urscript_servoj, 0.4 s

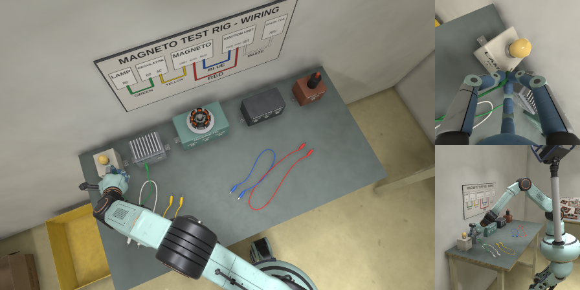R joints -42 37 95 96 -33 -9, 552 360 939, 70 0 -72, 35 -87 35, 7, tips 0 -13 146, 7 4 145, -11 8 147. Torso joints 259. Base. Camera 179 115 2003, 29 -13 -95, -38 -93 1
servoj([-0.7348, 0.6394, 1.6552, 1.6828, -0.5717, -0.1537])
rq_move(243)
set_thumb([0.000, -0.013, 0.146])
set_index([0.007, 0.004, 0.145])
set_middle([-0.011, 0.008, 0.147])
set_torso([0.259])
set_base([0.000, 0.000, 0.0000])

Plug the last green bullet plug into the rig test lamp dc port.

servoj([-0.7173, 0.6781, 1.6202, 1.6627, -0.5573, -0.1464])
rq_move(255)
set_thumb([0.000, -0.010, 0.145])
set_middle([-0.009, 0.004, 0.146])
set_base([0.000, 0.000, -0.0003])
